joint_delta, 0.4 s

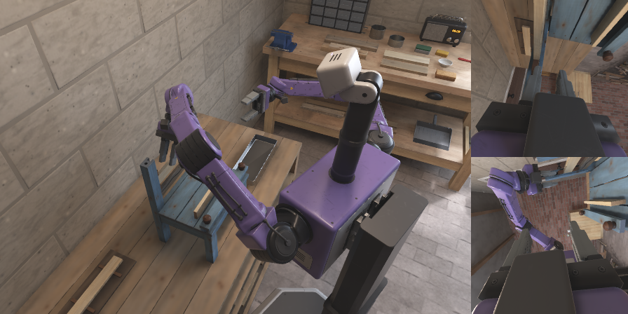R joints 95 58 79 89 28 -77 14, 528 -126 410, -10 100 0, 0 0 -100, 66. L joints 135 11 37 73 -8 -126 8, 541 229 384, -19 50 -85, -94 -35 0, 28. Torso joints 780. Base. Camera -212 657 1196, 51 -51 -69, -70 -71 0

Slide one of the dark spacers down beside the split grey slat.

L462477490410505470469500 B500500500
